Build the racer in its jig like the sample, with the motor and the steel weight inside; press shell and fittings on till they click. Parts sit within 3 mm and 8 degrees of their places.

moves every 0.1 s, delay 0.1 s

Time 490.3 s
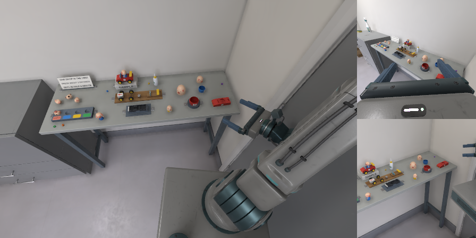C557 R554634347430519569568488573110e584535298

hold
B502500505
B505500519
B511500539
R499500501 B515501557
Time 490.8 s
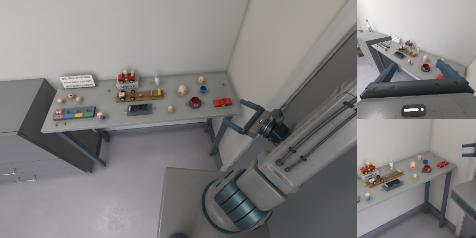C557 R554634347430519569568488573110e584535298

B519501568
B519501570
R499500500 B519501565
B515501555
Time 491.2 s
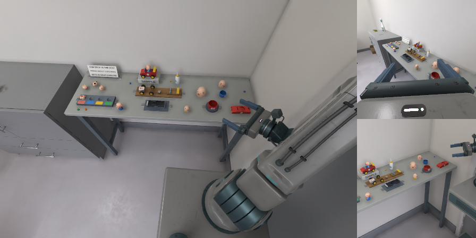C557 R554634347430519569568488573110e585535296

B511501538
R501500499 B505500518
B509500508
R502500499 B521500512
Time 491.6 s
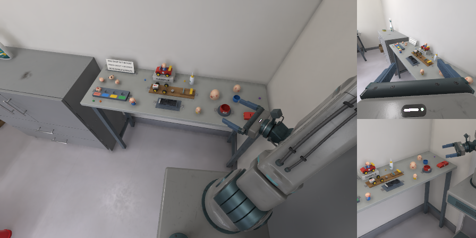C557 R554634347430519569568488573110e584535299

B539501526
R499501504 B552502537
B559503542
B558502540
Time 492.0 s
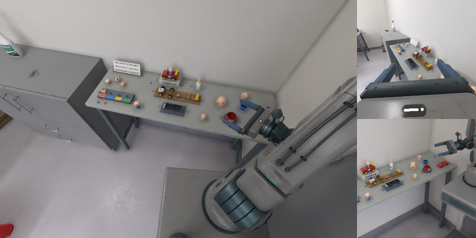C557 R553634347430519569568488573110e584535298

R500500500 B551502535
B538501525
B521501515
hold
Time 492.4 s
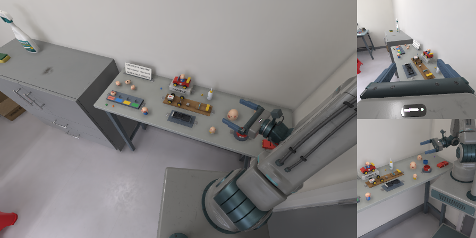C557 R553634346430519569568488573110e584535297

R501499497
hold
hold
hold
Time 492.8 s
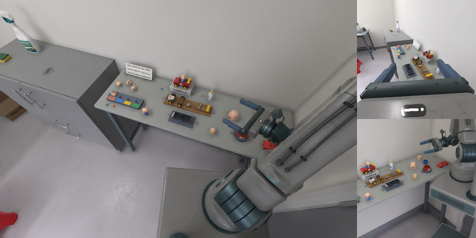C557 R554634347430519569568488573110e584535298

hold
B500500500
R499502501499500500500
R498506503496499500500
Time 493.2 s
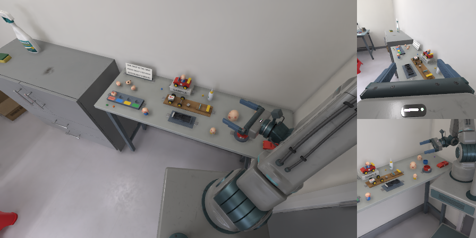C557 R554634347430519569568489573110e584535298

R496512506493498499500
R494519509489498499500e500503507
R492525511486498498500e501505509
R492530514483498497500e499505511
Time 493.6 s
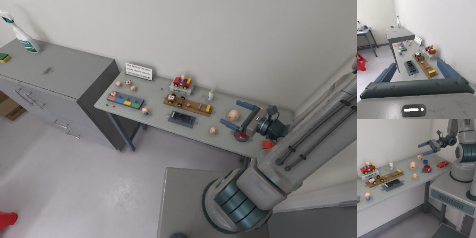C557 R552640349428527564566496575110e584536300

R491535517480498496500e496506515
R490538519478500494500e495507517
R489539521477502493500e494507519
R489539524476504492500e493508520
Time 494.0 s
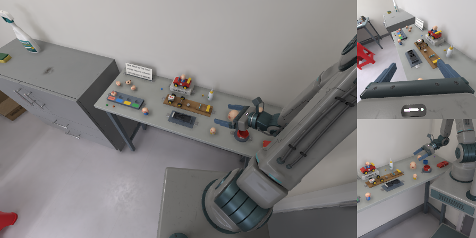C557 R547656357430551551565515574110e583540308

R489539528476506490500e491509521
R488537531477509488500e489510522
R487533533479513487500e488510523
R486528534482516487500e487510523
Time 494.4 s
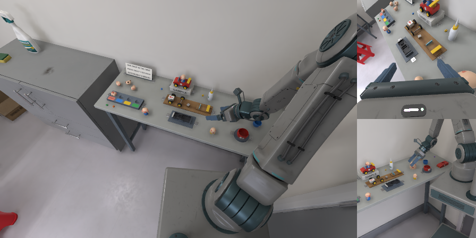C557 R543669367442572538573526563110e580543315

R485523535484518487500e485511523
R484518536487520487500e484511522
R482512535490522487500e483511521
R481506533493523488500e483511519
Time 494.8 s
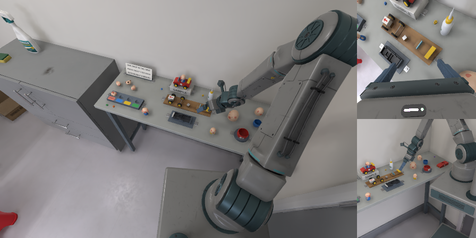C557 R536678381465588533590522537110e575547324

R479501530495524489500e483510518
R479496528498524490500e482509517
R479493524499523492500e483509515
R480491519501521493500e484509513
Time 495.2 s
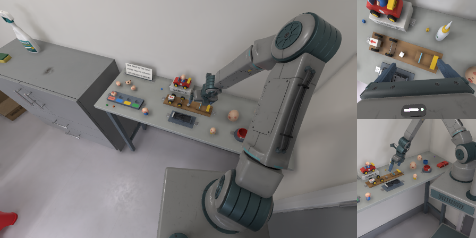C557 R527678393492594534600508501110e566553333

R481490515501519494500e485508512
R483490512502517495500e486507510
R485491509502515496500e488505508
R488492506502512497500e491505506
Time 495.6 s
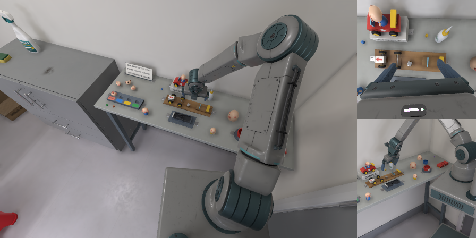C557 R520675398506593536598502479110e562555336

R491493504502509498500e494503505
R495496502502506499500e496502503
R498498501
hold
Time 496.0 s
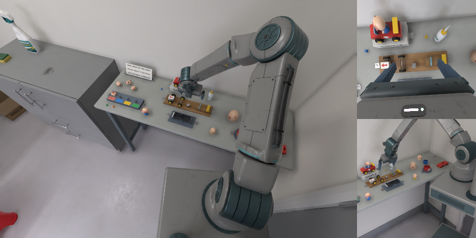C557 R517673400513592537595500468110e559557338

hold
R498506500500504500500
R496513499499507500500
R494518498499509500500
R494519498500510500500
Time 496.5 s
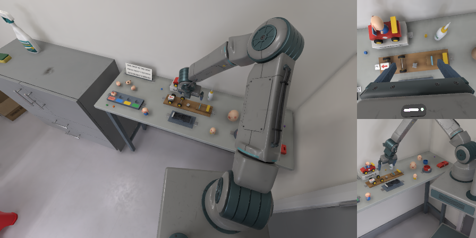C557 R516676399515592536592500462110e556560341

R495518498500510500500
R494518498500509500500
R495518498500509500500
R495517498500509500500
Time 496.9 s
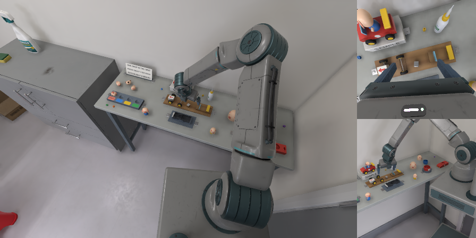C557 R514683399519592533587499451110e553564344

R496510498500506500500
hold
hold
R501500500
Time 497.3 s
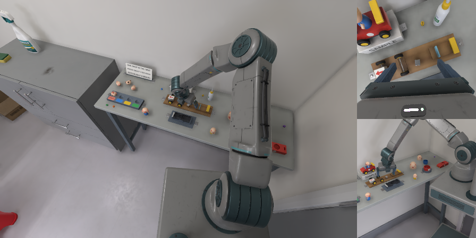C557 R513687398522592532583499444110e550568347

hold
hold
R501501500500500500460
R501503500500500501460
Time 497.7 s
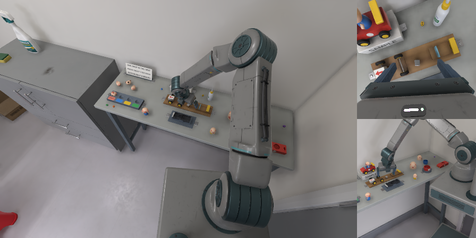C557 R513687398522592532583499444110e550568347

R501505501499500501460
R501505501499500500461
R501505500
R501506500500500500500
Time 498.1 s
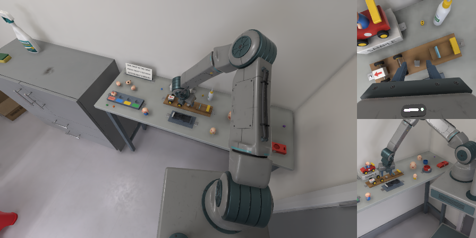C557 R513689398522593531583499444035e550569348

R501508500
R500510500
R499509500
R499508500
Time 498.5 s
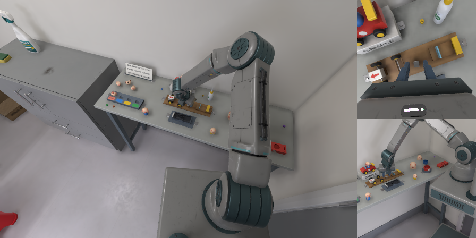C557 R513692398522593531583499444035e549571349

R500505500
hold
hold
R501500500500500500464
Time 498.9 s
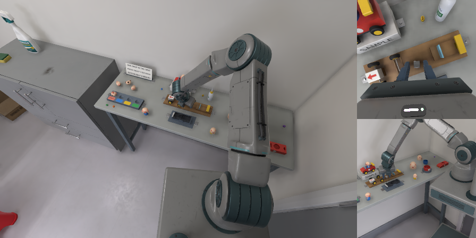C557 R513694398522593531583499444035e549572349

hold
hold
hold
hold
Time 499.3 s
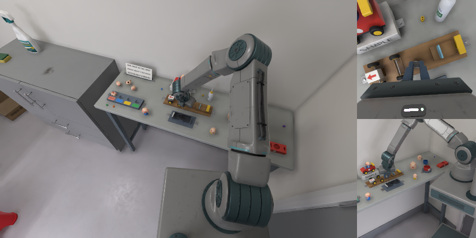C557 R513694398521593531583499444015e549572349

hold
R500494500
R499487498500499500500
R495475492500496500500e505481490
R490469483500493500500
R481474469500488500500
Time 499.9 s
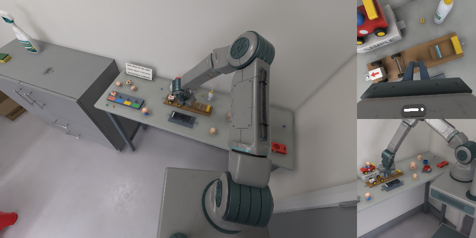C557 R512688396520593532585499447015e551566346

R474486457500485500500
R472499454500484500500
R477505461500487500500e491495498
R486510477499492501500
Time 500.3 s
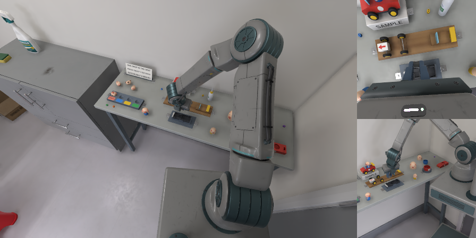C557 R503683380514592536594500465015e547559342

R495511491
hold
R500503500
hold
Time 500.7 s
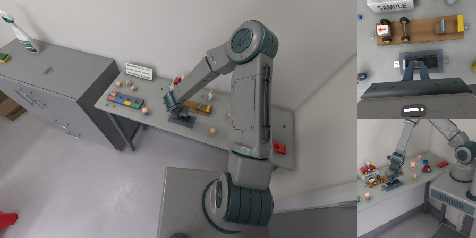C557 R501686376511593535595500469015e546561343

hold
hold
R500501500500500499500
R500503501
R500505501500501499500
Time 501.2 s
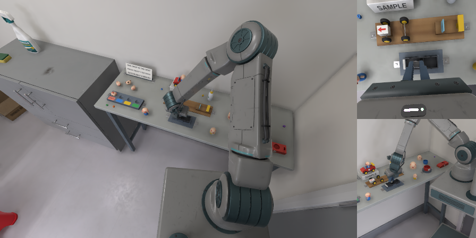C557 R501686376512593535595500469015e546561344

R500507500
R500507499
R500507500
R501506500
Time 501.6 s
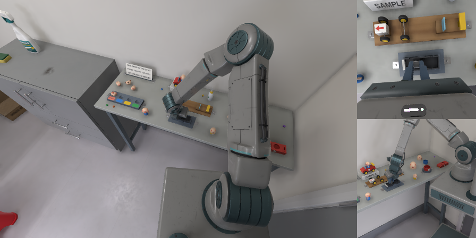C557 R501689376513593535595499468015e545564345

R501506500
hold
R500502500
hold
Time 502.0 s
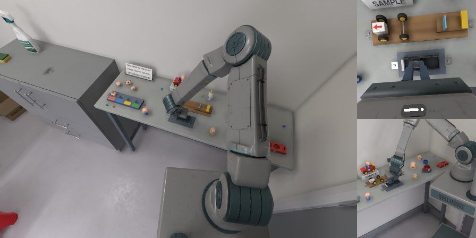C557 R501691376513593535595499468015e545565346

hold
R500501500500500500511
hold
R500500500
hold
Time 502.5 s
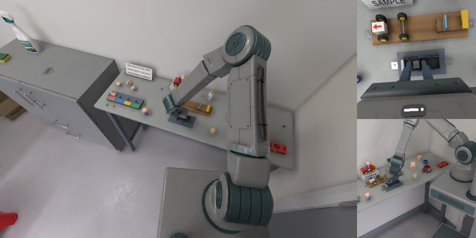C557 R501691376513593535595499468026e545565346

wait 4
R500492500
R499485502
R495479513
R490479526501500500526
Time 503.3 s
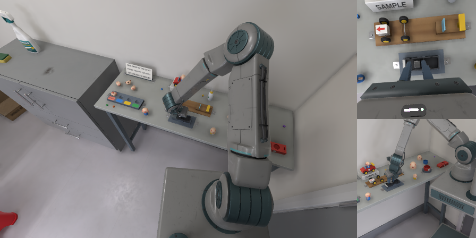C557 R500687377513593535595499468026e545563345

R483484542
R479492550501500500500
R478498555502500499500e489525514
R479500554
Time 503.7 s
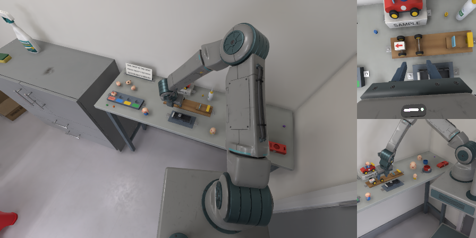C557 R492682397513592537595499468052e541566346

R482504543502499500500
R487508531
R494508517
R498503507501500500500
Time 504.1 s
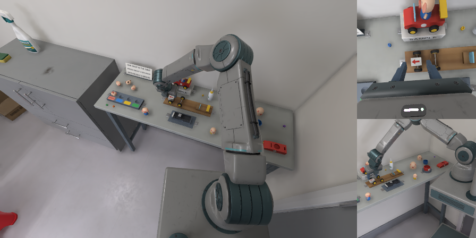C557 R487684410513591538595499469052e537575351

hold
hold
hold
R502506500
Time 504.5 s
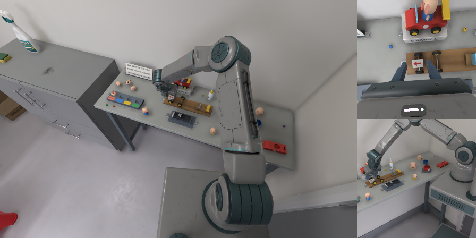C557 R487684410513591539595500469052e537575351

R503511500
R502513500501500500500
R501511501
R500510500
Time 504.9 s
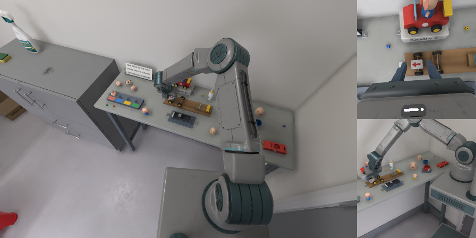C557 R487688410513591540595500469052e536577352

R500508500
R500505500
R500502500
hold
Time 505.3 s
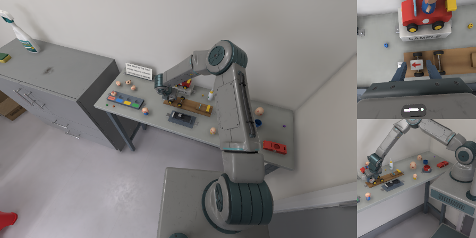C557 R487691410513591540595500469052e536579352

hold
R500500500500500500460
R500500500500500500460
R500500500500500500460
R500500500500500500490
